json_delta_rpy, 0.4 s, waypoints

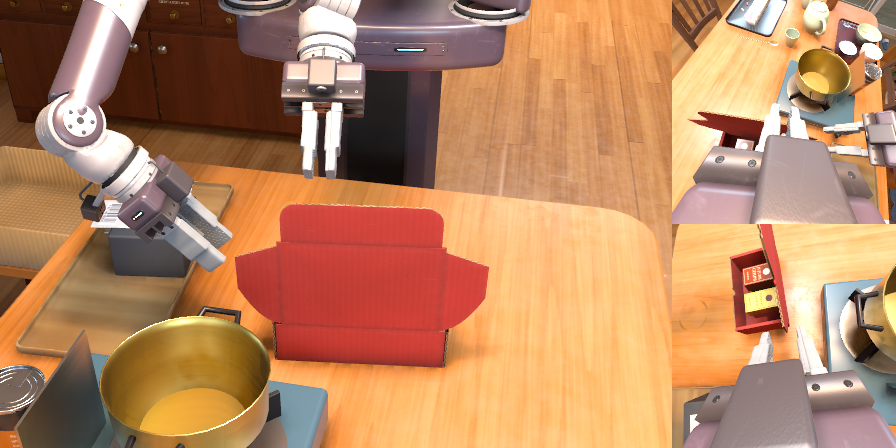R 582 -142 186, -7 66 -74, 100 5 -4, 36. L 571 -11 305, 79 5 -61, 6 -100 0, 14. Base. Camera 1401 120 789, -82 -11 -56, -13 99 -1

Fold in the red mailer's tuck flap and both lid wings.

{"right": {"position": {"x": -2.1, "y": 24.4, "z": -24.7}, "rotation": {"roll": 0.1, "pitch": -0.2, "yaw": 0.0}}, "left": {"position": {"x": 11.6, "y": 0.6, "z": -14.4}}, "base": {"forward": 0.1, "left": 0.0, "turn_left": 0.0}}
